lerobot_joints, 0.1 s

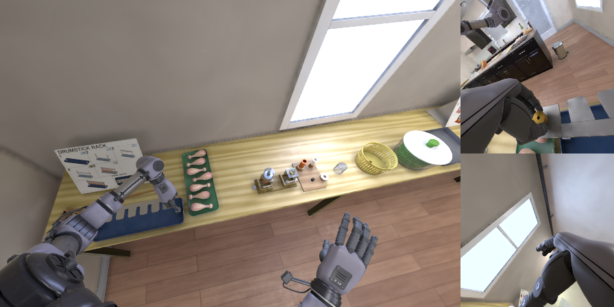R joints -25 3 138 164 14 -164, 447 -165 519, 89 -5 -45, 45 0 89, 96, tips 15 -12 123, 26 105 124, 5 106 125, -16 106 122, -40 102 103. L joints -8 41 88 75 -94 -114, 276 433 198, 1 0 -100, 35 94 0, 18, tips 15 -30 124, 22 -64 125, 5 -62 125, -12 -43 56, -28 -40 51. Torso joints 783. Base. Camera 218 38 1043, 45 30 -84, 55 -83 0
{"right_j1.pos": -24.7, "right_j2.pos": 2.8, "right_j3.pos": 137.8, "right_j4.pos": 163.7, "right_j5.pos": 13.8, "right_j6.pos": -163.8, "right_grip.pos": 100, "right_thumb_x.pos": 15.0, "right_thumb_y.pos": -12.1, "right_thumb_z.pos": 123.1, "right_index_x.pos": 25.9, "right_index_y.pos": 105.4, "right_index_z.pos": 124.4, "right_middle_x.pos": 5.0, "right_middle_y.pos": 106.4, "right_middle_z.pos": 125.3, "right_ring_x.pos": -16.1, "right_ring_y.pos": 106.2, "right_ring_z.pos": 121.7, "right_little_x.pos": -39.7, "right_little_y.pos": 102.0, "right_little_z.pos": 103.2, "left_j1.pos": -8.3, "left_j2.pos": 40.7, "left_j3.pos": 88.0, "left_j4.pos": 75.1, "left_j5.pos": -94.4, "left_j6.pos": -114.0, "left_grip.pos": 19, "left_thumb_x.pos": 15.4, "left_thumb_y.pos": -29.7, "left_thumb_z.pos": 124.3, "left_index_x.pos": 22.0, "left_index_y.pos": -64.4, "left_index_z.pos": 125.2, "left_middle_x.pos": 5.0, "left_middle_y.pos": -61.8, "left_middle_z.pos": 124.8, "left_ring_x.pos": -11.8, "left_ring_y.pos": -43.2, "left_ring_z.pos": 55.5, "left_little_x.pos": -27.6, "left_little_y.pos": -39.7, "left_little_z.pos": 51.3, "t1.pos": 783.2, "forward.pos": 0.0, "left.pos": 0.0, "turn_left.pos": 0.0}

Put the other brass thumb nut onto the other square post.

{"right_j1.pos": -24.6, "right_j2.pos": 2.9, "right_j3.pos": 137.8, "right_j4.pos": 163.8, "right_j5.pos": 13.8, "right_j6.pos": -163.8, "right_grip.pos": 100, "right_thumb_x.pos": 15.0, "right_thumb_y.pos": -12.0, "right_thumb_z.pos": 123.1, "right_index_x.pos": 25.9, "right_index_y.pos": 105.4, "right_index_z.pos": 124.4, "right_middle_x.pos": 5.0, "right_middle_y.pos": 106.3, "right_middle_z.pos": 125.3, "right_ring_x.pos": -16.1, "right_ring_y.pos": 106.2, "right_ring_z.pos": 121.8, "right_little_x.pos": -39.7, "right_little_y.pos": 102.0, "right_little_z.pos": 103.2, "left_j1.pos": -2.8, "left_j2.pos": 34.8, "left_j3.pos": 85.6, "left_j4.pos": 63.3, "left_j5.pos": -108.1, "left_j6.pos": -128.7, "left_grip.pos": 4, "left_thumb_x.pos": 17.4, "left_thumb_y.pos": -53.7, "left_thumb_z.pos": 116.3, "left_index_x.pos": 21.0, "left_index_y.pos": -49.4, "left_index_z.pos": 120.2, "left_middle_x.pos": 5.0, "left_middle_y.pos": -51.8, "left_middle_z.pos": 120.8, "left_ring_x.pos": -11.7, "left_ring_y.pos": -43.2, "left_ring_z.pos": 55.5, "left_little_x.pos": -27.4, "left_little_y.pos": -39.8, "left_little_z.pos": 51.2, "t1.pos": 783.3, "forward.pos": 0.0, "left.pos": 0.1, "turn_left.pos": 0.0}
